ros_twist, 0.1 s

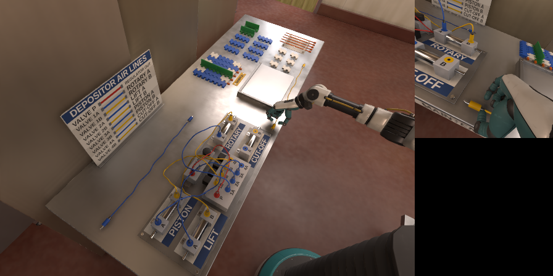R 422 -616 865, 9 33 -94, 97 -26 0, 12, tips 17 28 106, 17 66 108, 6 43 74, -10 40 65, -21 39 59. Base. Camera 629 145 1688, 8 -58 -81, -97 -23 7

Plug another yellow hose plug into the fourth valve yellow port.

twist: {linear: {x: -0.008, y: 0.008, z: -0.068}, angular: {x: 0.00, y: 0.00, z: 0.00}}
gripper: {position: 0.012}
thumb: {thumb_x: 0.000, thumb_y: 0.000, thumb_z: 0.000}
index: {index_x: 0.000, index_y: 0.000, index_z: 0.000}
middle: {middle_x: 0.000, middle_y: 0.000, middle_z: 0.000}
ring: {ring_x: 0.000, ring_y: 0.000, ring_z: 0.000}
little: {little_x: 0.000, little_y: 0.000, little_z: 0.000}
cmd_vel: {linear: {x: 0.000, y: 0.000}, angular: {z: 0.00}}
